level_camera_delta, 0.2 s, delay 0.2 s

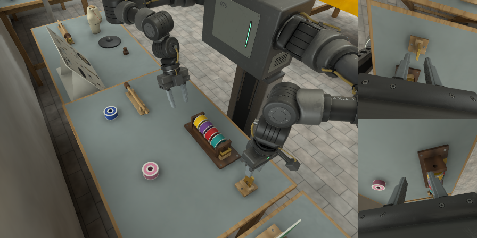R 0 662 680, 22 91 -36, 85 0 53, 46. L 232 678 391, 0 100 1, -85 1 -52, 30. Camera 795, 0 75 67, 100 0 0

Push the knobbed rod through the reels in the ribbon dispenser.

R411514580510500506500 L500500500500500500500
